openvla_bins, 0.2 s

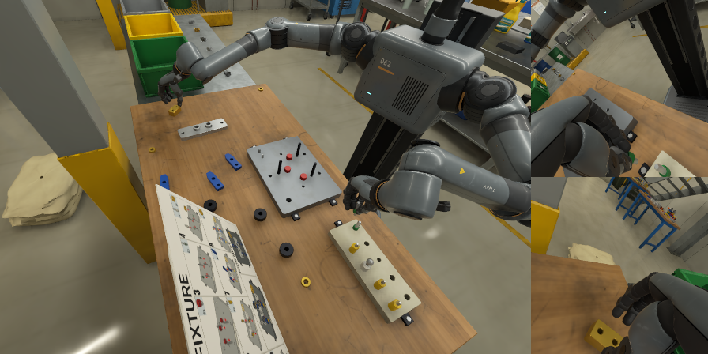R -377 -309 966, -7 64 76, -94 -29 15, 39, tips 17 19 124, 26 74 125, 6 75 124, -15 75 121. L 246 79 623, -8 65 76, 9 76 -64, 1, tips 17 -38 124, 24 -56 125, 6 -54 125, -13 -48 121. Base. Camera 626, 7 -64 -76

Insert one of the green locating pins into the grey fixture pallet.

128 128 128 128 128 128 103 128 128 128 128 128 128 128 128 128 128 128 128 107 101 146 128 130 132 0 128 128 128 128 128 128 128 128 128 128 128 128 128 128 128
